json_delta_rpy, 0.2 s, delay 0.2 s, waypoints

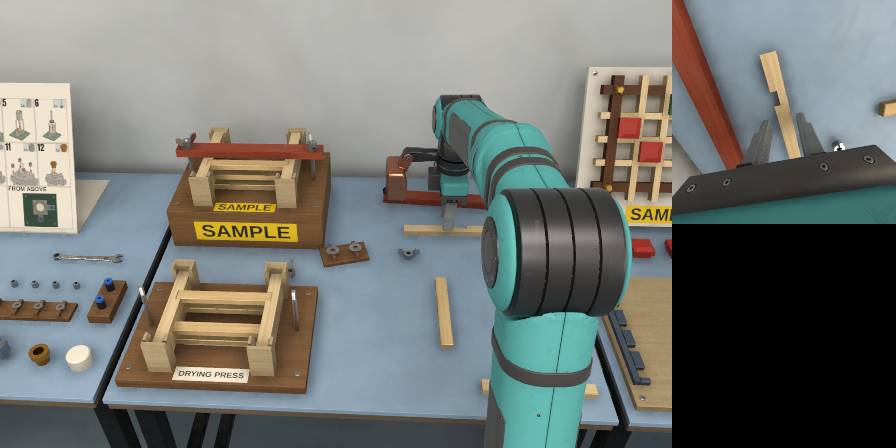R 747 -66 37, 0 0 -100, -99 13 0, 34. Camera -200 213 802, 78 -5 -63, -8 -100 -2

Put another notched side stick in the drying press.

{"arm": {"position": {"x": -0.4, "y": -0.7, "z": -18.9}, "rotation": {"roll": 0.0, "pitch": 0.1, "yaw": -0.5}}}
